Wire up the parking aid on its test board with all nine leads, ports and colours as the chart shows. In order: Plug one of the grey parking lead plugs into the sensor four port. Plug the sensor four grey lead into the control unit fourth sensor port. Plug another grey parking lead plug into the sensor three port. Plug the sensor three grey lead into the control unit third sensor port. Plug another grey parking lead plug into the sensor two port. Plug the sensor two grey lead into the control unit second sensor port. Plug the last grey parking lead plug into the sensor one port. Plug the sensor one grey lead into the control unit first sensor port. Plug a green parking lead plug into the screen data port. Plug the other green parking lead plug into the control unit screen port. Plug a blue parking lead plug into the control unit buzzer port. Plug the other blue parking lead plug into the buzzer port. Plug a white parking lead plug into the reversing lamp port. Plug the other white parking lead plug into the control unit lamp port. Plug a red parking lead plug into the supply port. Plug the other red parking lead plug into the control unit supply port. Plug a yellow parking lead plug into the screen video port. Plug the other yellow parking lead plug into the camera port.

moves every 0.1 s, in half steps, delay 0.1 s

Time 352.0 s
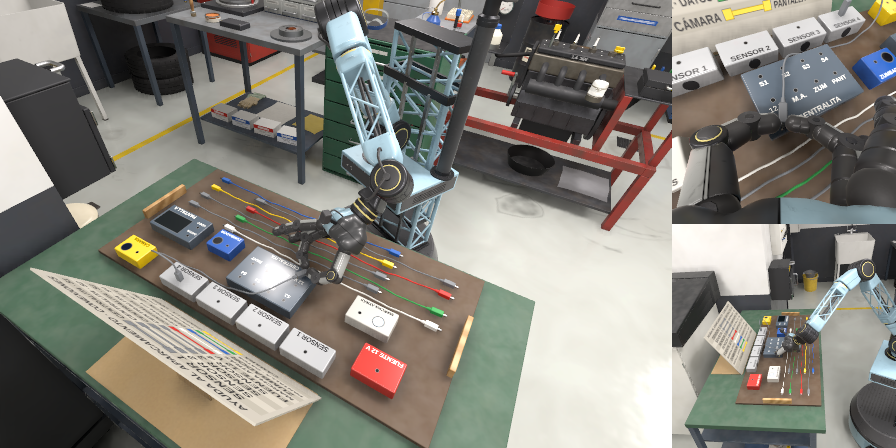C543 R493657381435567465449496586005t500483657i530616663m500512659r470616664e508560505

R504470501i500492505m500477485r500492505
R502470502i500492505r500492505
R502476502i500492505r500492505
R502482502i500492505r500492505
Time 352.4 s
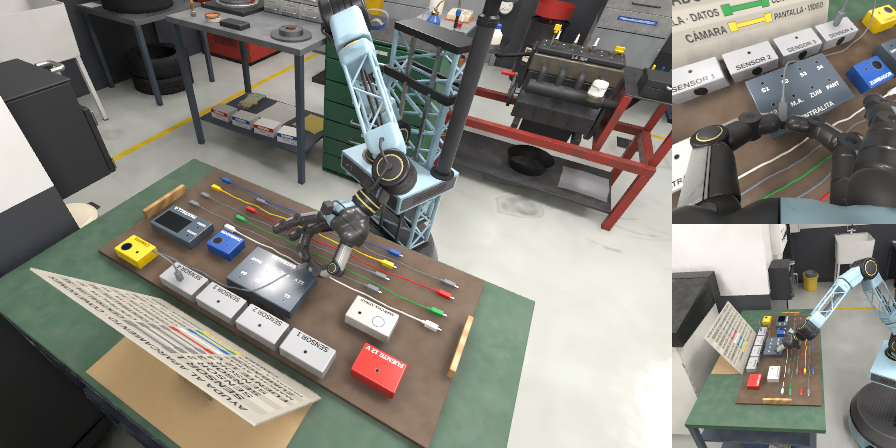C543 R494651382435568465449496586005t500484658i530605671m500512660r470605671e511557508

R500490500i500492504r500492504
Ri500493504r500495502
Ri500494503r500497501
Rr500497501
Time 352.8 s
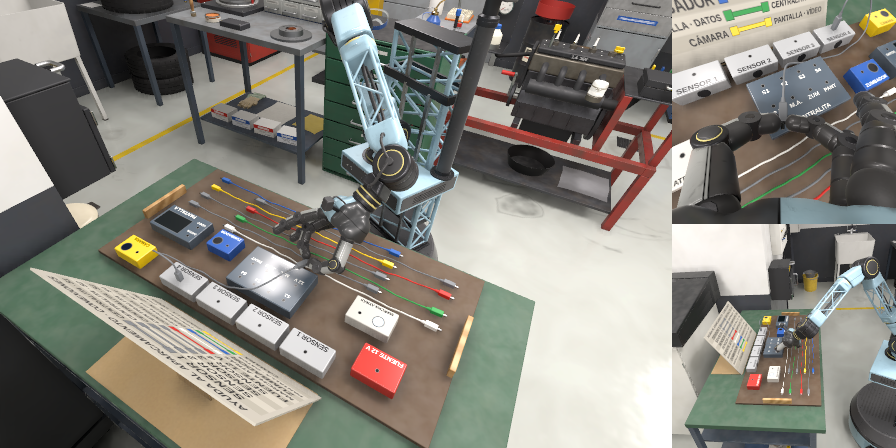C543 R494650382435568465449496586005t500484658i530597676m500512660r470597675e511557509

R500502500
R500512500
R500522500
R500528500
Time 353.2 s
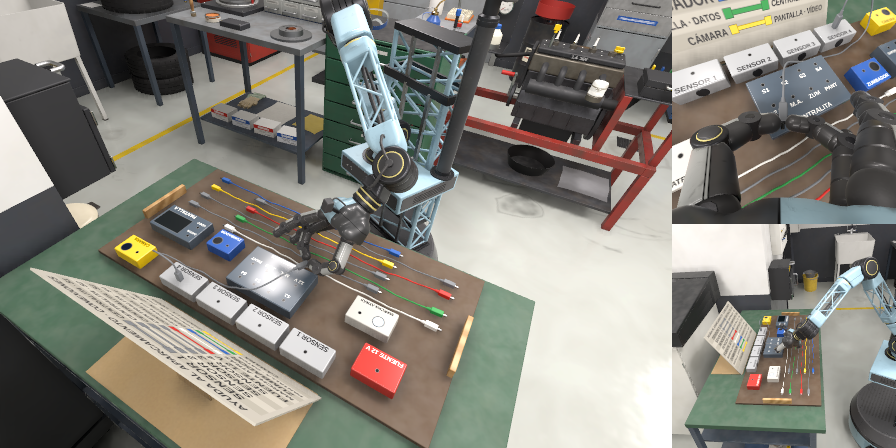C543 R494652381435567465449496586005t500484658i530595676m500512660r470595676e511557508

R502528502
R502528502e487510492
R500524500
R498516500
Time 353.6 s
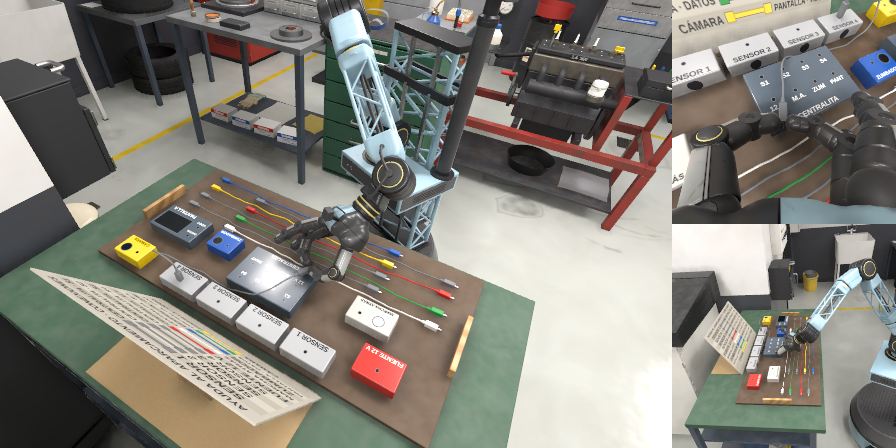C543 R494658382435567465449495586005t500484658i530595676m500512660r470595676e509559506

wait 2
R500500500
Rt500511494m500481489
Rt500504498m500493497
Rt500499500m500499500
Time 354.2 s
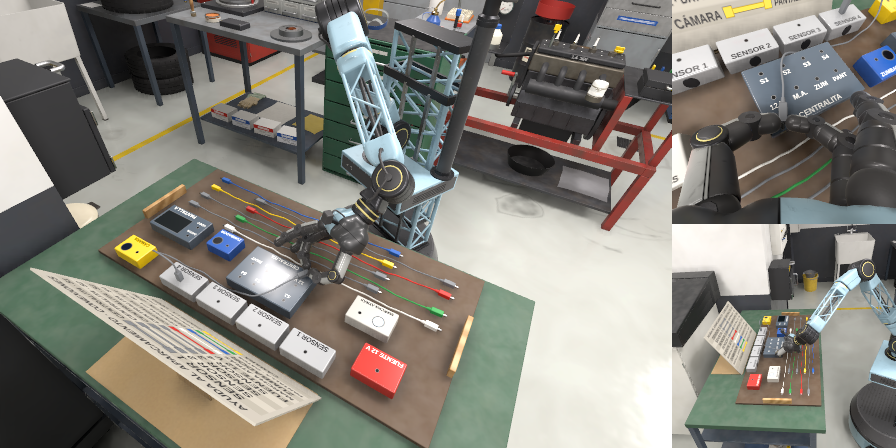C543 R494658381435567465449496586005t500484658i530595676m500512660r470595676e509560505

Rm500501500
Rt500499499
Rm500501499
Rt500497499m500503499
